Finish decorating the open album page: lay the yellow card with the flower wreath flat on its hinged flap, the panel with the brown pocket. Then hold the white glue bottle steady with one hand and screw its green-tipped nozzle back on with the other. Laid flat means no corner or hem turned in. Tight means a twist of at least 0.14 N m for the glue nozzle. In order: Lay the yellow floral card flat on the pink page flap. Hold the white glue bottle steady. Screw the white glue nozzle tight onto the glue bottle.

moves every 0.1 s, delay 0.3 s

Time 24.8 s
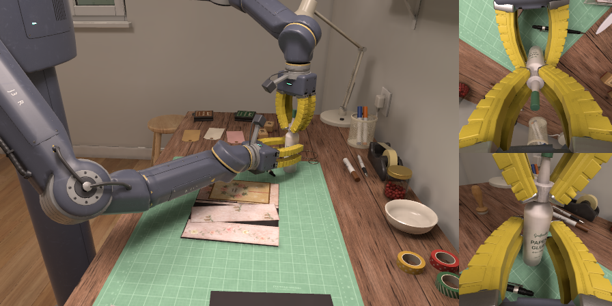C525 R539600469579514560561500421035e430578376 L539585468500600499444501583010e492495534

L500504500500538500500
hold
hold
hold
L500503500501500500514
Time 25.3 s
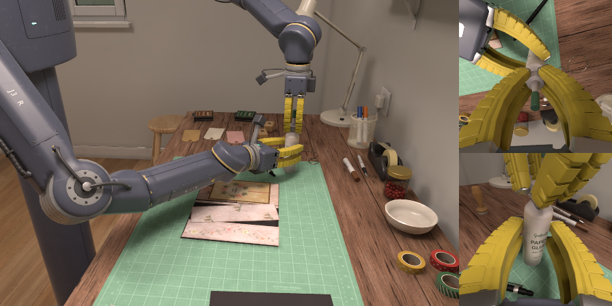C525 R539600469579514560561501421035e430578376 L539585468500600499524500597010e492493533

hold
hold
hold
hold
hold
L500500500500491500500
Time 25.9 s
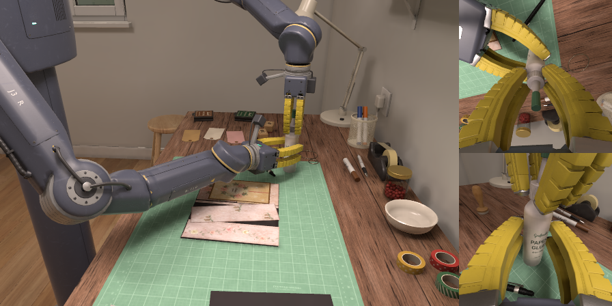C525 R539600469579514560561500421035e430578376 L539585468500600500525500597027e492493533

L500500500500468500500
L500501500500448500500
L500500500500440500500
L500500500500440500500
L500500500500440500500
